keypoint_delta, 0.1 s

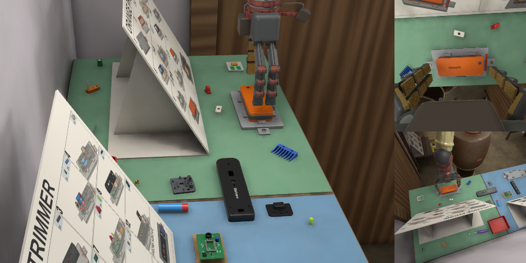R 139 562 1067, 1 100 -1, -10 1 99, 132. Base. Camera 1418, 1 53 85, 100 -2 0

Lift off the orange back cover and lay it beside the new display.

R500507500500500501500499501 B500500500
